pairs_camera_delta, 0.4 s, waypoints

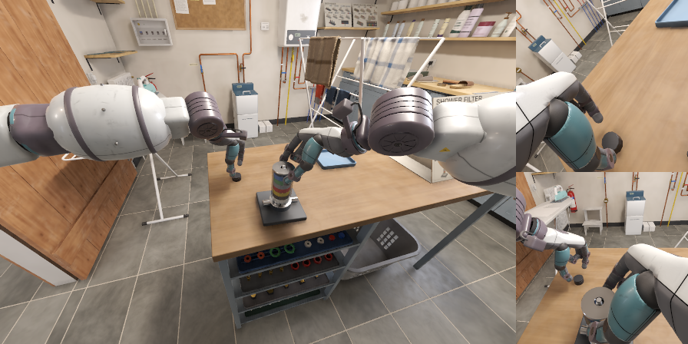R 74 -6 468, -57 69 45, -9 -60 79, 34, tips 22 20 153, 21 94 154, 9 56 79. L -79 -19 635, 0 80 60, -26 58 -77, 30, tips 21 -23 153, 22 -93 154, 9 -54 93. Base. Camera 1286, 0 -80 -60

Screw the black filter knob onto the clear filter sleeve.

R: position x=+1 y=+4 z=+3 grip=-15 thumb thumb_x=+1 thumb_y=+15 thumb_z=-2 index index_x=+2 index_y=-15 index_z=-2 middle middle_x=+0 middle_y=+0 middle_z=+0 | L: position x=+1 y=+21 z=+14 grip=+1 thumb thumb_x=+0 thumb_y=+0 thumb_z=+0 index index_x=+0 index_y=+0 index_z=+0 middle middle_x=+0 middle_y=+0 middle_z=+0 | base forward=+0 left=+0 turn_left=+0.0
